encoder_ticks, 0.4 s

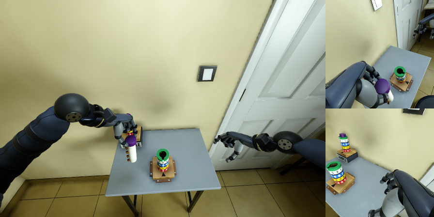R joints 16 90 -39 120 100 -26 14, 424 -285 186, -10 49 -87, 98 22 1, 51, tips 15 2 124, 15 92 125, 6 44 75, -10 40 66, -21 39 59. L joints 53 45 -41 128 72 -87 42, 427 101 294, -22 -21 -95, -86 51 9, 22, tips 15 -21 124, 15 -70 125, 6 -45 63, -10 -42 56, -22 -42 51. Torso joints 743. Base. Camera 135 -5 684, 76 -4 -64, -6 -100 0
2230,3070,1605,3417,3184,1747,2211,51,15,2,124,15,92,125,6,44,75,-10,40,66,-21,39,59,2647,2557,1583,3500,2864,1061,2531,22,15,-21,124,15,-70,125,6,-45,63,-10,-42,56,-22,-42,51,743,0,0,2048

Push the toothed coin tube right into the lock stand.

2230,3070,1605,3416,3185,1747,2210,51,15,2,124,15,92,125,6,44,75,-10,40,66,-21,39,59,2716,2471,1529,3522,2747,943,2792,6,17,-41,119,18,-52,120,6,-45,63,-11,-42,57,-21,-41,51,743,0,0,2048
